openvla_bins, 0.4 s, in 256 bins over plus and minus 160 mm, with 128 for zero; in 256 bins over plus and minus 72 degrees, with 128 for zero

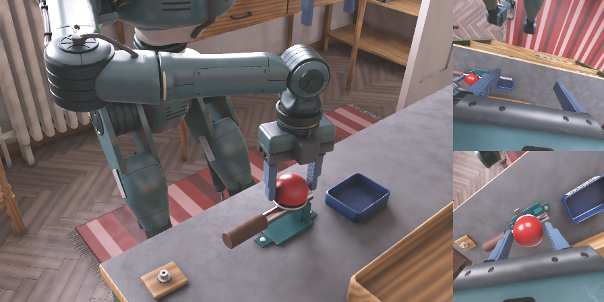R 107 59 781, 0 82 57, 94 -20 29, 66. L 197 -268 907, 0 82 57, 79 -35 51, 110. Base. Camera 586, 0 -82 -57

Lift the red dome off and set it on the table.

128 128 128 128 197 176 153 128 128 128 128 128 128 255 128 128 128
